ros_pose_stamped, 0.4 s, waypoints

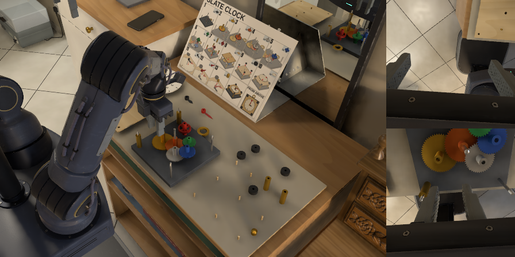R 375 -95 131, -1 0 -100, 1 -100 0, 32. L 364 341 338, 0 0 -100, 0 -100 0, 110. Base. Camera -46 -748 914, 46 53 -71, 76 -65 1
right_pose: {position: {x: 0.3754, y: -0.0954, z: 0.1313}, orientation: {x: -1.000, y: -0.006, z: 0.003, w: 0.000}}
right_gripper: {position: 0.0321}
left_pose: {position: {x: 0.3639, y: 0.3406, z: 0.3381}, orientation: {x: 1.000, y: 0.000, z: -0.001, w: 0.001}}
left_gripper: {position: 0.1100}
base: {forward: 0.0000, left: 0.0000, turn_left: 0.000}

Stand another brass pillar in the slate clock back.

right_pose: {position: {x: 0.4465, y: -0.2299, z: 0.1220}, orientation: {x: -1.000, y: -0.006, z: 0.003, w: -0.001}}
left_pose: {position: {x: 0.3639, y: 0.3402, z: 0.3382}, orientation: {x: 1.000, y: 0.000, z: -0.001, w: 0.000}}
base: {forward: 0.0001, left: 0.0003, turn_left: 0.000}
